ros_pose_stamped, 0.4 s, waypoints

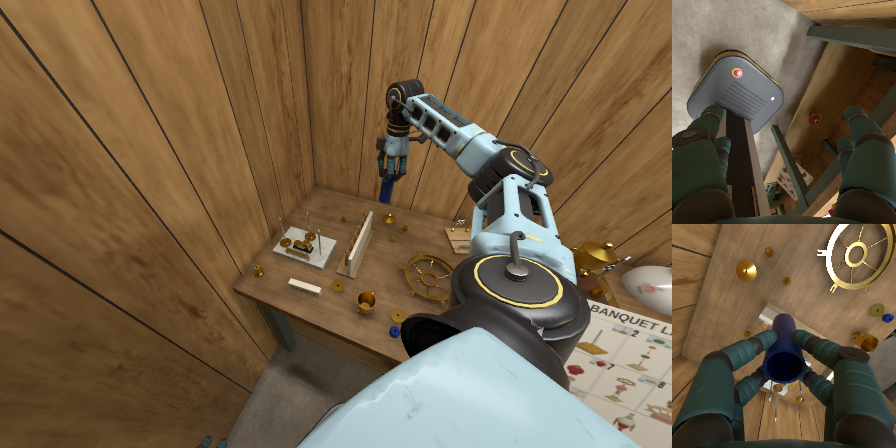R 448 -576 1074, 0 0 -100, -85 53 0, 13, tips 19 -14 130, 19 15 130, -19 15 130, -19 -15 130. L 240 171 793, 11 -37 -92, 67 -65 34, 112, tips 19 66 131, 19 -66 131, -19 -66 131, -19 66 131. Base. Head -42 45. Camera 114 -56 1458, 53 -47 -71, -67 -74 0
right_pose: {position: {x: 0.4476, y: -0.5763, z: 1.0741}, orientation: {x: 0.484, y: -0.875, z: 0.003, w: 0.000}}
right_gripper: {position: 0.0127}
right_thumb: {thumb_x: 0.0187, thumb_y: -0.0140, thumb_z: 0.1297}
right_index: {index_x: 0.0186, index_y: 0.0149, index_z: 0.1302}
right_middle: {middle_x: -0.0186, middle_y: 0.0154, middle_z: 0.1305}
right_ring: {ring_x: -0.0186, ring_y: -0.0154, ring_z: 0.1305}
left_pose: {position: {x: 0.2399, y: 0.1712, z: 0.7927}, orientation: {x: 0.909, y: 0.366, z: -0.020, w: 0.198}}
left_gripper: {position: 0.1117}
left_thumb: {thumb_x: 0.0186, thumb_y: 0.0661, thumb_z: 0.1311}
left_index: {index_x: 0.0186, index_y: -0.0661, index_z: 0.1310}
left_middle: {middle_x: -0.0186, middle_y: -0.0661, middle_z: 0.1310}
left_ring: {ring_x: -0.0186, ring_y: 0.0661, ring_z: 0.1310}
base: {forward: 0.0000, left: 0.0000, turn_left: 0.000}
head: {pan: -0.731, tilt: 0.784}

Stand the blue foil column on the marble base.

right_pose: {position: {x: 0.4473, y: -0.5765, z: 1.0742}, orientation: {x: 0.484, y: -0.875, z: 0.003, w: -0.001}}
right_gripper: {position: 0.0000}
right_thumb: {thumb_x: 0.0177, thumb_y: -0.0050, thumb_z: 0.1267}
right_index: {index_x: 0.0196, index_y: -0.0028, index_z: 0.1224}
right_middle: {middle_x: -0.0176, middle_y: -0.0026, middle_z: 0.1225}
right_ring: {ring_x: -0.0176, ring_y: 0.0026, ring_z: 0.1225}
left_pose: {position: {x: 0.2397, y: 0.1712, z: 0.7927}, orientation: {x: 0.909, y: 0.366, z: -0.020, w: 0.198}}
base: {forward: 0.0578, left: 0.0703, turn_left: 0.117}
